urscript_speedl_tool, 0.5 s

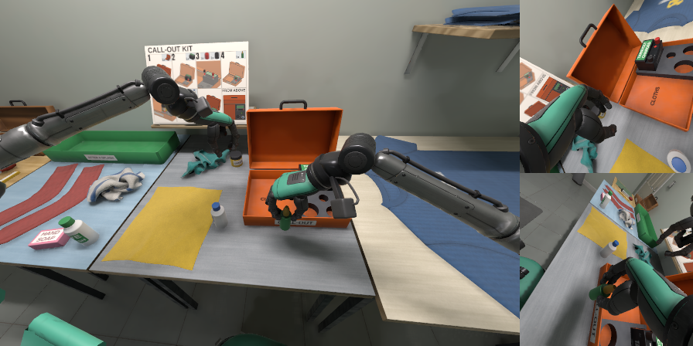R 48 364 251, 0 100 1, -96 0 29, 21, tips 15 27 124, 23 63 125, 6 64 125, -10 41 57, -21 41 52. L -112 280 425, 0 100 0, -66 0 -75, 32, tips 15 -23 125, 24 -70 125, 6 -70 125, -10 -40 66, -22 -39 59. Base. Head 16 33. Camera 1277, -3 66 75, 100 4 0

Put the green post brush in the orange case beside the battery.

speedl(in_tool([-0.182, -0.128, -0.046, -0.01, -0.11, -0.67]), a=5) # right
rq_move(239) # right
set_thumb([0.000, 0.000, 0.000]) # right
set_index([0.000, 0.000, 0.000]) # right
set_middle([0.000, 0.000, 0.000]) # right
set_ring([-0.002, 0.003, -0.002]) # right
set_little([0.000, 0.000, 0.000]) # right
speedl(in_tool([0.000, 0.001, 0.000, 0.00, 0.00, 0.00]), a=5) # left
rq_move(171) # left
set_thumb([0.000, 0.000, 0.000]) # left
set_index([0.000, 0.000, 0.000]) # left
set_middle([0.000, 0.000, 0.000]) # left
set_ring([0.000, 0.000, 0.000]) # left
set_little([0.000, 0.000, 0.000]) # left
set_base([0.000, 0.000, 0.000])
set_head([0.00, 0.00])
